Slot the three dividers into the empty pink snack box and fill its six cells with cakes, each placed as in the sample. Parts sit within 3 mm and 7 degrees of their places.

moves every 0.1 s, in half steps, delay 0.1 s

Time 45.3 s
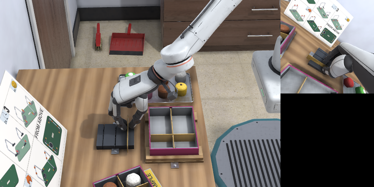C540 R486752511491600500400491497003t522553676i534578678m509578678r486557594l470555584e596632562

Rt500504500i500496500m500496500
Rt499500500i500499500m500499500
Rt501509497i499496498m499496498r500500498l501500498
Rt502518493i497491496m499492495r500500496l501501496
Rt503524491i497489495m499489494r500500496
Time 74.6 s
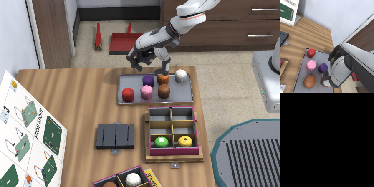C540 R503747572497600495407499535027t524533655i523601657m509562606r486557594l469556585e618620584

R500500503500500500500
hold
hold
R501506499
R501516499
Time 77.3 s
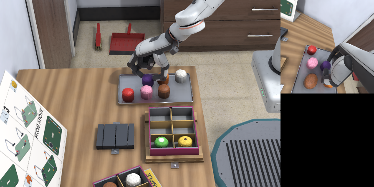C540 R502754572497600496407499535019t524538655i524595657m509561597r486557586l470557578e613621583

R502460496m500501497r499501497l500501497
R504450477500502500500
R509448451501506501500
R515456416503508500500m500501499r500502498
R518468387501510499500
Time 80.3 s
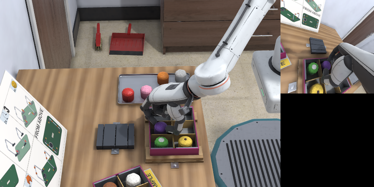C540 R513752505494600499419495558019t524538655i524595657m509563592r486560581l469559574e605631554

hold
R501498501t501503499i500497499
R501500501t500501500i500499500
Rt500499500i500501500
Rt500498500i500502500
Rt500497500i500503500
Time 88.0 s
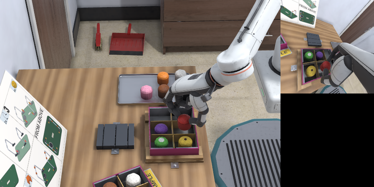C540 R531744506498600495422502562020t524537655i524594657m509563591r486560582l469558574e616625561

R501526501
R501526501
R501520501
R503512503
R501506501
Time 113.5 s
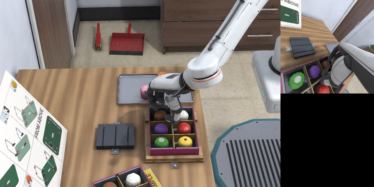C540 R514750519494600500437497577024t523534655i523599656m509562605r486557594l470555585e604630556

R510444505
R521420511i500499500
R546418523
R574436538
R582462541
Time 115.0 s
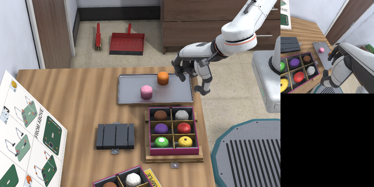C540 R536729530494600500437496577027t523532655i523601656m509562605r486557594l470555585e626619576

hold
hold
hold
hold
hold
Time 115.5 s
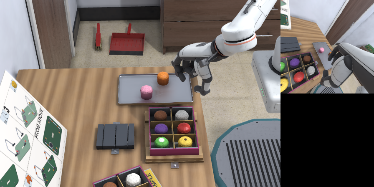C540 R536729530494600500437496577027t523532655i523601656m509562605r486557594l470555585e626619576

done
